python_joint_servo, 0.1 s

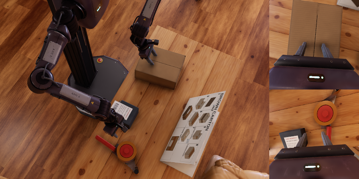R joints 95 86 -124 96 -48 -4 -71, 423 -491 139, 23 1 -97, -17 -98 -5, 51. L joints 82 6 -119 99 -66 -41 8, 434 -1 119, 49 3 -87, 6 -100 0, 55. Torso joints 842. Base. Camera 665 -877 1624, -16 39 -91, 93 38 0
right.servo_j([1.652, 1.503, -2.158, 1.672, -0.834, -0.068, -1.247])
right.gripper.move(0.051)
left.servo_j([1.435, 0.102, -2.078, 1.733, -1.145, -0.724, 0.138])
left.gripper.move(0.055)
torso.move(0.842)
base.move(0.000, 0.000, 0.000)

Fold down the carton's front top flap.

right.servo_j([1.612, 1.529, -2.163, 1.611, -0.779, -0.064, -1.303])
right.gripper.move(0.054)
left.servo_j([1.418, 0.081, -2.080, 1.712, -1.138, -0.715, 0.128])
